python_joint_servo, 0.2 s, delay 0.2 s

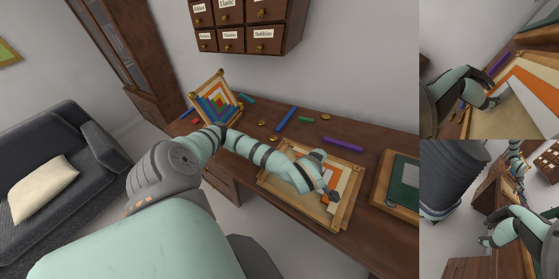R joints 8 87 -3 108 145 -85 -52, 398 -368 77, -1 0 -100, 1 100 0, 26, tips 13 20 104, 20 59 105, 6 59 105. L joints 49 49 -56 125 38 -120 129, 529 186 32, 34 12 -93, -88 -31 -36, 25, tips 12 -20 104, 20 -58 105, 5 -58 105. Torso joints 167. Base. Head 63 41. Camera 165 74 520, 17 67 -72, 86 -45 -21
right.servo_j([0.146, 1.527, -0.045, 1.892, 2.539, -1.487, -0.908])
right.gripper.move(0.026)
right.move_thumb(0.013, 0.020, 0.104)
right.move_index(0.020, 0.059, 0.105)
right.move_middle(0.006, 0.059, 0.105)
left.servo_j([0.847, 0.858, -0.974, 2.180, 0.657, -2.096, 2.256])
left.gripper.move(0.025)
left.move_thumb(0.012, -0.020, 0.104)
left.move_index(0.020, -0.058, 0.105)
left.move_middle(0.005, -0.058, 0.105)
torso.move(0.167)
base.move(0.000, 0.000, 0.000)
head.move(1.099, 0.722)

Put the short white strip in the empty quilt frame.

right.move_thumb(0.012, 0.021, 0.104)
right.move_index(0.020, 0.058, 0.105)
right.move_middle(0.006, 0.058, 0.105)
left.servo_j([0.841, 0.852, -0.969, 2.191, 0.662, -2.115, 2.261])
left.move_thumb(0.012, -0.021, 0.104)
left.move_middle(0.005, -0.059, 0.105)
